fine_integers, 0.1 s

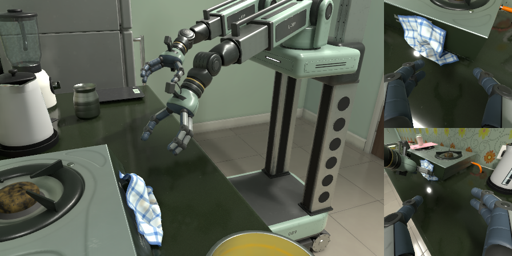R 613 198 186, 62 69 -37, 74 -67 1, 91, tips 0 -57 146, 12 51 147, -12 51 147. L 687 486 106, 65 36 -67, 44 -90 -4, 91, tips 0 57 146, 12 -51 147, -12 -51 147. Camera 861 1181 462, -32 -86 -41, -94 35 0
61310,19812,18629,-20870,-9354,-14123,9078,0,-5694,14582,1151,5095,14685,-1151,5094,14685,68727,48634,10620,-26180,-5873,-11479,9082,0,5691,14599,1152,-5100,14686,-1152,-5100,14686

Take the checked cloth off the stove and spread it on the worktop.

61309,19804,18626,-20876,-9353,-14111,7552,0,-4994,14582,1151,3995,14685,-1152,3994,14685,70098,49628,9254,-26752,-5577,-10296,7547,0,4991,14599,1152,-4000,14686,-1152,-4001,14686
